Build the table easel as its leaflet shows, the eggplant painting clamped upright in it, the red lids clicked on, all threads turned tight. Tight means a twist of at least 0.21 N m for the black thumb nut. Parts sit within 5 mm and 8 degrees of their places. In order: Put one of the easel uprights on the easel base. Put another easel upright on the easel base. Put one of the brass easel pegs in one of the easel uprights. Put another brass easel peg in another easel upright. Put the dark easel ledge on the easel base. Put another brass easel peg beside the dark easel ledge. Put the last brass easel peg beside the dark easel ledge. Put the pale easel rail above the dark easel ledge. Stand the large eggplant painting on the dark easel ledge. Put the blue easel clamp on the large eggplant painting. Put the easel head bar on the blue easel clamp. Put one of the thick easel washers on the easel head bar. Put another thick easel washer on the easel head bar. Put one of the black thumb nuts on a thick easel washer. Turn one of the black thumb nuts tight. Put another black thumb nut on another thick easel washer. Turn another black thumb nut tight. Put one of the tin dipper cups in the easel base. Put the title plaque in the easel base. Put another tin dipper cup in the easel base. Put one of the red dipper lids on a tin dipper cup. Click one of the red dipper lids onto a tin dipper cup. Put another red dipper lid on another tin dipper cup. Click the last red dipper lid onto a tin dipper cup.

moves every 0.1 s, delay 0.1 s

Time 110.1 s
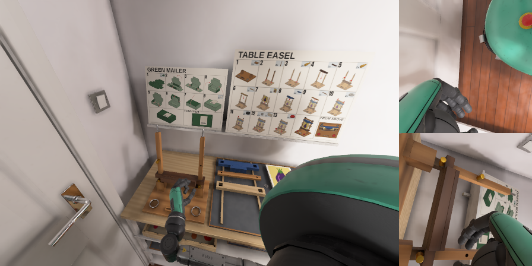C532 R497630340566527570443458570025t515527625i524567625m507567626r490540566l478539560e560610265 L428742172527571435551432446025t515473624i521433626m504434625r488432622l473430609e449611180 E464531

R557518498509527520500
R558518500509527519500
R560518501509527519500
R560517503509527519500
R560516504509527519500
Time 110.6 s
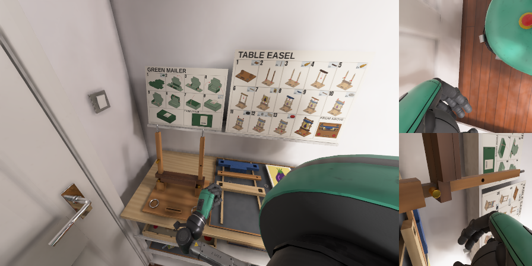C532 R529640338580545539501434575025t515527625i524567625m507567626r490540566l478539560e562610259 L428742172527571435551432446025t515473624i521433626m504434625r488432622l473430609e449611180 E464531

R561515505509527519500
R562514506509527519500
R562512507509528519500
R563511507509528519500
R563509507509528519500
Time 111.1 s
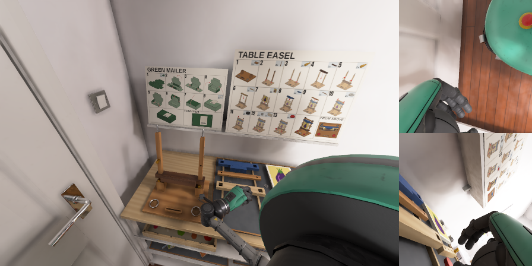C532 R562648340572569510557433548025t515527625i524567625m507567626r490540566l478539560e562610256 L428742172527571435551432446025t515473624i521433626m504434625r488432622l473430609e449611180 E464531

R563507507509528519500e501500507
R562504506510529519500e501500511
R562501506510529519500
R561498505509528519500
R560496504509528518500
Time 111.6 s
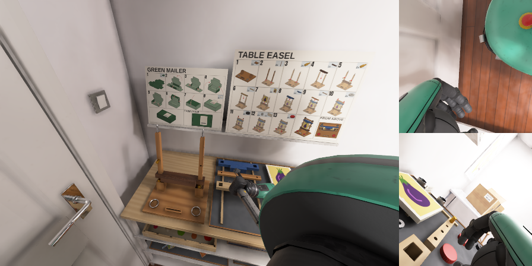C532 R595651342544590493590456497025t515527625i524567625m507567626r490540566l478539560e562610262 L428742172527571435551432446025t515473624i521433626m504434625r488432622l473430609e449611180 E464531

R558493503510529518500
R556490502510529518500
R552489502509527517500
R545490501509524516500e515488533
R535493501507519512500
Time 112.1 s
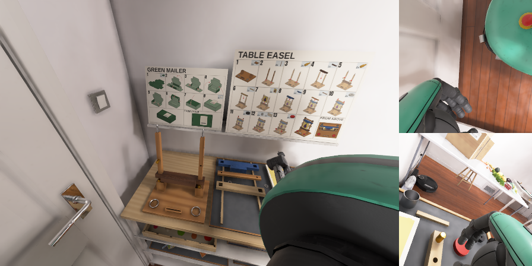C532 R622647343509599495584490446025t515527625i524567625m507567626r490540566l478539560e566606279 L428742172527571435551432446025t515473624i521433626m504434625r488432622l473430609e449611180 E464531

R526496502505514508500
R515499502503508505500
R507501502
R502501502500501500500
hold
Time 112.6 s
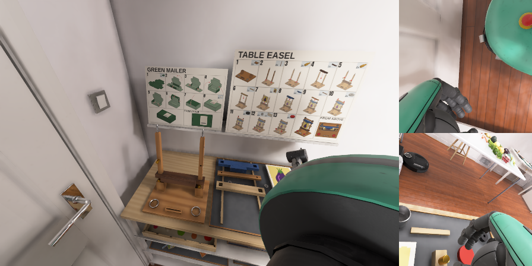C532 R629646344500600500576500435025t515527625i524567625m507567626r490540566l478539560e570603286 L428742172527571435551432446025t515473624i521433626m504434625r488432622l473430609e449611180 E464531

R500500500
hold
hold
R499503502
R499507504500499500500
R499512505
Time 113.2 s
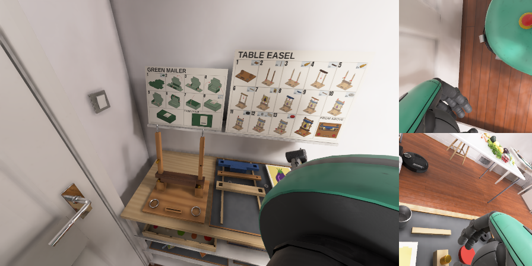C532 R629648345500600499576500435025t515527625i524567625m507567626r490540566l478539560e569603287 L428742172527571435551432446025t515473624i521433626m504434625r488432622l473430609e449611180 E464531

R499517506501499500500
R499517505
R499514503
R500509501
R500505500
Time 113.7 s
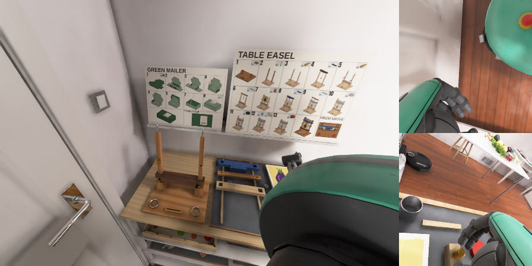C532 R629656347500600500576500436025t515527625i524567625m507567626r490540566l478539560e568602288 L428742172527571435551432446025t515473624i521433626m504434625r488432622l473430609e449611180 E464531

R500502500
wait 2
Rt500506500i500496500m500494500
hold
Rt500506500i500496500m500494500
Rt500505500i500495500m500494500
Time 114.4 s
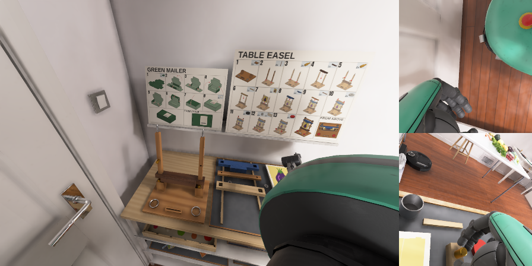C532 R629656347500600500576500436016t515532625i524563625m507562626r490540566l478539560e568602288 L428742172527571435551432446025t515473624i521433626m504434625r488432622l473430609e449611180 E464531

Rt500505500m500494500
Rt500505500i500495500m500494500
Rt500501499i500495500m500499499
Rt500504499i499499500m499497499
Rt501511496i499497498m499494497r500500499l501501499
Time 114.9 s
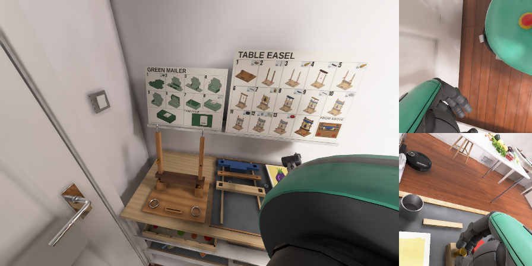C532 R629656347500600500576500436008t515535625i524558626m507557626r490540566l478539560e568602288 L428742172527571435551432446025t515473624i521433626m504434625r488432622l473430609e449611181 E464531

Rt501515495i498496498m499493497r500500497l501501497
Ri499495498
Rt501512496i499494498r500500497l501500497
Ri499493498r500500497
Rl500500498
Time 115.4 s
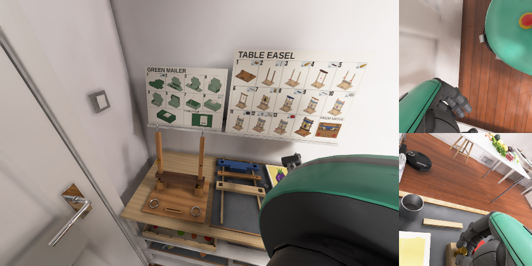C532 R629656347500600500576500436005t515538624i524559625m506555625r490540562l479539556e568602288 L428742172527571435551432446025t515473624i521433626m504434625r488432622l473430609e449611180 E464531

Rr500500497l500500498
R500498500
R500496500r500501497l500501498
R500492499500499500500
R498488499499497498500
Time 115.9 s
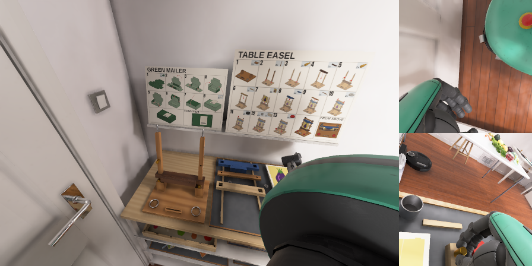C532 R629655347500600500577500436005t515538624i524559626m506555625r490541558l478540553e568602288 L428742172527571435551432446025t515473624i521433626m504434625r488432622l473430609e449611180 E464531

R495486498499493495500t500511496i498493497m500496498r500501499l500501498
R491487496499488491500
R487489494498483487500
R482492492497478483500t501513496i499492497m500495498r499501499
R477495492496475481500t501514495i498491497m500494497
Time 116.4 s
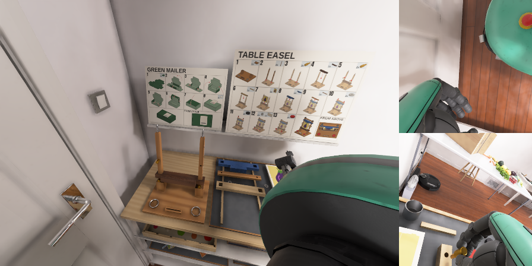C532 R624648345520598500589482458004t515538624i524559625m506555625r490542557l478541551e566608273 L428742172527571435551432446025t515473624i521433626m504434625r488432622l473430609e449611180 E464531

R472497492496473480500t501516494i498490496r500501499e505504450
R468497493496473479500i498490497e519495453
R464496493495473479500e522490459
R461495493495473479500e518489467
R458495494494473478500
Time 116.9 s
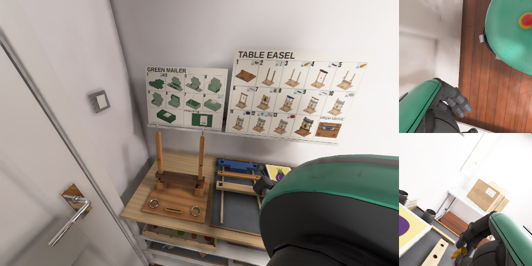C532 R607645341554583511583445507004t515538624i524559625m506555625r490543556l478541551e573605250 L428742172527571435551433446025t515473624i521433626m504434625r488432622l473430609e449611180 E464531

R456493495494473478500
R454492496494474478500
R452491497494474477500e510492490
R450490498494474477500
R448488499494474477500
